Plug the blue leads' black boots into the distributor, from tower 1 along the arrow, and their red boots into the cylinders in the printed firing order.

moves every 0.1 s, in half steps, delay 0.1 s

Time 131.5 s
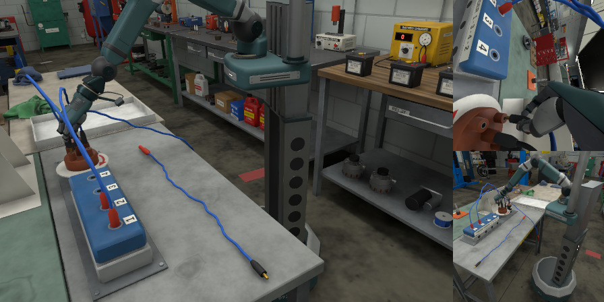C527 R378598490450585518466500406004t516531625i518556626m507545563e464492546

hold
hold
hold
hold
hold
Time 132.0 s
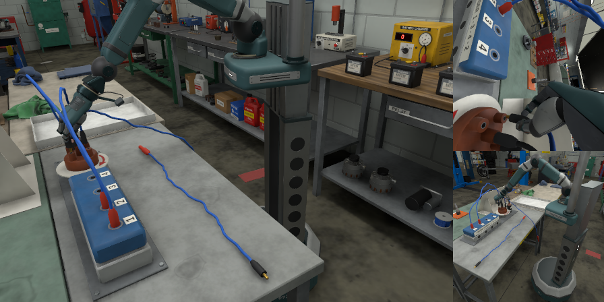C527 R378598490450585518466500406004t516531625i518556626m507545563e464492546

hold
hold
hold
hold
hold
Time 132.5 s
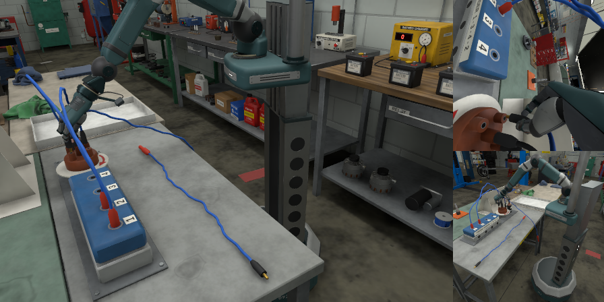C527 R378598490450585518466500406004t516531625i518556626m507545563e464492546

hold
hold
hold
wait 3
R498500502502498500500
R496502501504498501500
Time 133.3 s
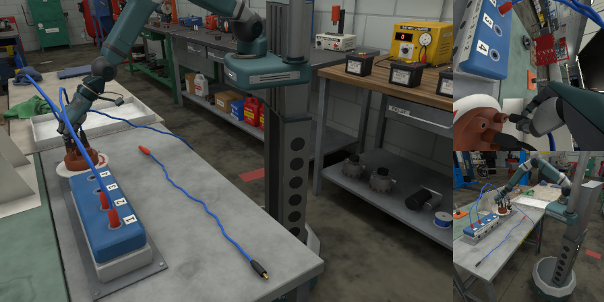C527 R378598490450584518466500406004t517531625i518556626m507545563e464492546

R495502503504498501500
R495500503504498501500
hold
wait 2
R500500502
R501500504
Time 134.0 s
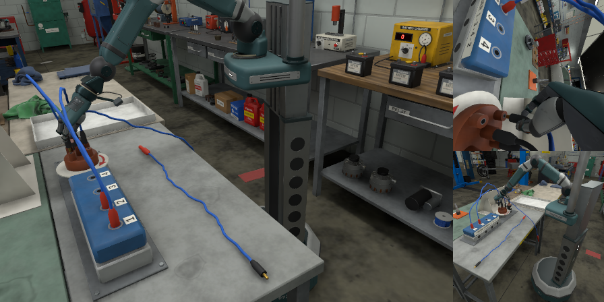C527 R377599490449584519468502405004t517531625i518556626m507545563e464493546

R501504504
R500510502t501520493
R500514500
R500512500
R500510500t502523492i501479491
